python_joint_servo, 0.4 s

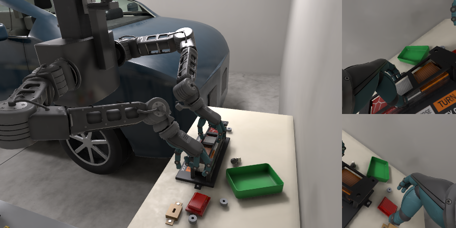R joints 94 63 -102 113 55 -60 61, 569 -266 1001, 2 -1 -100, 100 0 2, 72, tips 15 3 124, 24 90 125, 6 90 125, -10 40 66. L joints 99 16 -113 96 56 -66 94, 570 -19 964, 2 1 -100, -100 0 -2, 53, tips 15 -12 124, 23 -80 125, 7 -80 125, -10 -43 56. Torso joints 368. Base. Camera 770 -866 1517, -36 82 -45, 93 37 -6
right.servo_j([1.645, 1.101, -1.787, 1.970, 0.960, -1.042, 1.068])
right.gripper.move(0.072)
right.move_thumb(0.015, 0.003, 0.124)
right.move_index(0.024, 0.090, 0.125)
right.move_middle(0.006, 0.090, 0.125)
right.move_ring(-0.010, 0.040, 0.066)
left.servo_j([1.731, 0.274, -1.977, 1.674, 0.971, -1.145, 1.633])
left.gripper.move(0.053)
left.move_thumb(0.015, -0.012, 0.124)
left.move_index(0.023, -0.080, 0.125)
left.move_middle(0.007, -0.080, 0.125)
left.move_ring(-0.010, -0.043, 0.056)
torso.move(0.368)
base.move(0.000, 0.000, 0.000)

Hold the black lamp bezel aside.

right.servo_j([1.645, 1.102, -1.787, 1.970, 0.962, -1.039, 1.063])
right.move_index(0.025, 0.091, 0.125)
right.move_middle(0.005, 0.091, 0.125)
left.servo_j([1.738, 0.272, -1.971, 1.670, 0.989, -1.154, 1.617])
left.gripper.move(0.038)
left.move_thumb(0.016, -0.028, 0.122)
left.move_index(0.023, -0.071, 0.124)
left.move_middle(0.007, -0.071, 0.123)
